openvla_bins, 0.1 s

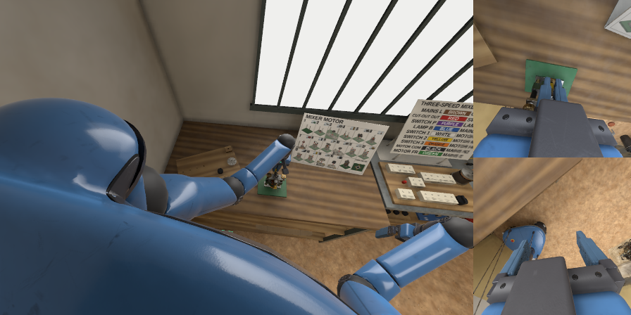R 592 318 650, 0 53 85, 87 42 -27, 94. L 207 56 912, 0 53 85, 99 9 -6, 10. Base. Head 30 58. Camera 921, 0 -53 -85

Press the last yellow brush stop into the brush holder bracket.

128 128 128 128 128 128 255 128 129 129 128 128 128 0 128 128 128 128 128
